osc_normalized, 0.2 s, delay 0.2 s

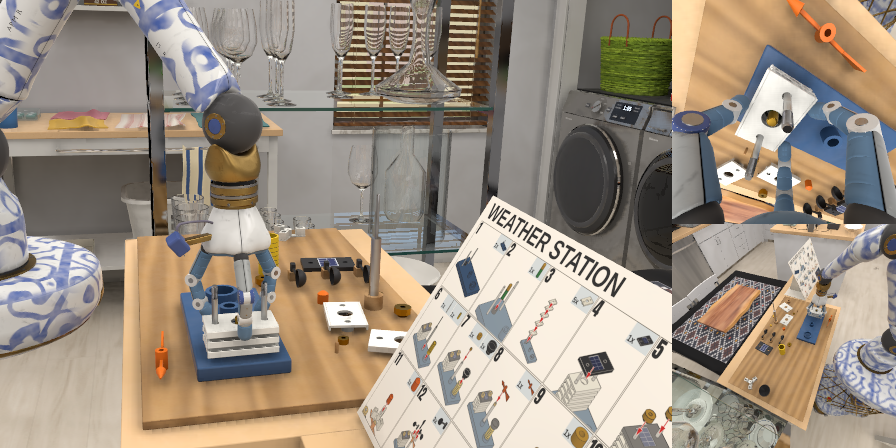R 408 -214 954, 2 -2 -100, -3 100 -2, 70, tips 0 -51 147, 32 21 146, -34 20 146. Base. Camera 281 -1132 1336, 26 93 -27, 96 -26 3

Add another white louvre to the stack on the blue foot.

[0.000, 0.000, 0.000, 0.000, 0.000, 0.000, -0.24, 0.000, -0.018, 0.000, 0.058, 0.024, 0.006, -0.037, 0.023, 0.006, 0.000, 0.000, 0.000]
